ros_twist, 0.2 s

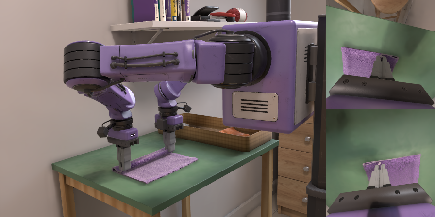R 444 -42 810, 1 0 -100, -99 10 -1, 4. L 466 171 810, 0 0 -100, 99 -11 0, 4. Base. Camera -240 883 1185, 59 -78 -20, -80 -60 -5

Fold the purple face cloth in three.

right_twist: {linear: {x: -0.003, y: 0.002, z: -0.003}, angular: {x: 0.00, y: 0.00, z: 0.00}}
right_gripper: {position: 0.001}
left_twist: {linear: {x: -0.009, y: 0.001, z: -0.002}, angular: {x: 0.00, y: 0.00, z: 0.00}}
left_gripper: {position: 0.002}
cmd_vel: {linear: {x: 0.000, y: 0.000}, angular: {z: 0.00}}
